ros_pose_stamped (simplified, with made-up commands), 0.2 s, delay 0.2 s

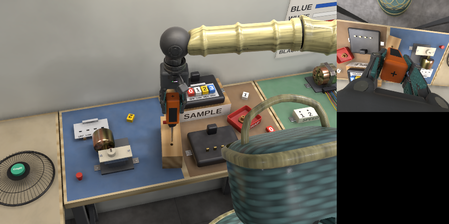R 663 -20 1115, -1 2 -100, 24 97 2, 42. Camera -137 248 1950, 66 -21 -72, -29 -96 1
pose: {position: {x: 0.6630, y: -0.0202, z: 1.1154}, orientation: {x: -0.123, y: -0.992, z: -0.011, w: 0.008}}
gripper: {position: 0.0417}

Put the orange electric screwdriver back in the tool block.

pose: {position: {x: 0.6627, y: -0.0196, z: 1.0904}, orientation: {x: -0.123, y: -0.992, z: -0.011, w: 0.008}}
gripper: {position: 0.0318}
